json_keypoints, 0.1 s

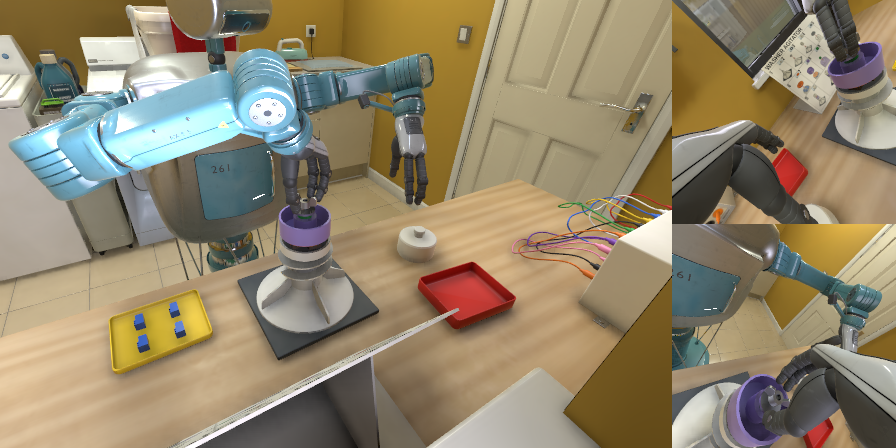R 501 -9 1041, 0 0 -100, -41 91 0, 39, tips 16 20 124, 23 75 126, 6 74 125. L 507 225 1009, 0 0 -100, -91 42 0, 96, tips 15 12 123, 21 -106 124, 4 -106 125. Base. Camera 932 -271 1328, -66 51 -56, 58 81 4
{"right": {"points": [500.6, -8.7, 1160.6, 513.2, -36.0, 1040.8, 488.8, 18.0, 1040.5], "thumb": [15.5, 20.0, 124.4], "index": [23.3, 74.6, 125.5], "middle": [6.4, 73.9, 125.2]}, "left": {"points": [506.6, 224.2, 1129.1, 454.1, 248.8, 1009.1, 559.5, 200.3, 1009.2], "thumb": [15.0, 12.4, 122.9], "index": [21.1, -105.7, 124.2], "middle": [3.9, -106.5, 125.4]}, "base": [0.0, 0.0, 0.000]}

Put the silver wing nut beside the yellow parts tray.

{"right": {"points": [500.8, -8.7, 1160.5, 511.8, -33.1, 1040.6, 490.3, 14.8, 1040.4], "thumb": [15.6, 23.5, 124.4], "index": [23.4, 69.7, 125.5], "middle": [6.4, 69.5, 125.1]}, "left": {"points": [506.6, 223.9, 1129.3, 454.1, 248.5, 1009.3, 559.5, 200.0, 1009.3], "thumb": [15.9, 12.0, 122.8], "index": [21.5, -106.0, 123.9], "middle": [3.9, -107.3, 125.3]}, "base": [0.1, 0.0, 0.000]}
